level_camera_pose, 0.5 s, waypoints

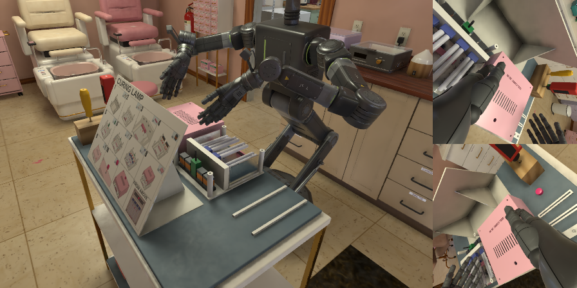R -117 359 1039, 43 20 -88, -71 68 -19, 30, tips 55 104 74, 26 144 96, 5 153 102, -18 145 97, -40 123 85. L -21 360 911, -74 20 64, 37 -68 63, 30, tips 56 -104 74, 27 -144 97, 4 -153 102, -18 -145 97, -40 -123 85. Base. Camera 577, 1 53 85, 100 -2 0
R471590510543520412429568481030t500500500i500500500m500500500r500500500l500500500 L495590478426520564537432563030t500500500i500500500m500500500r500500500l500500500 B500500500

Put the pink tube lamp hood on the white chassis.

R469600512543520412429568481030m500499501r500500501 L489602483421530554525436573030m500501501r501500500l500501501
